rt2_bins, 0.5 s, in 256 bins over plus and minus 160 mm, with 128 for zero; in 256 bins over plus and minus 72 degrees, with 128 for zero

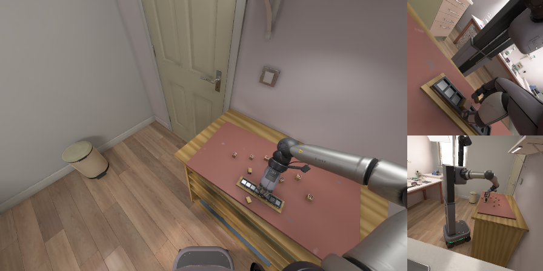R 347 -246 916, 0 0 -100, -79 62 0, 17, tips 12 19 104, 13 60 105, 5 37 62, -8 34 56. Base. Head 0 48. Camera 130 -2 1488, 67 0 -74, 0 -100 0

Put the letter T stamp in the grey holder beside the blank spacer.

0 128 128 129 128 128 128 133 128 117 128 128 140 128 128 128 128 128 128 128 128 128 128 128 128
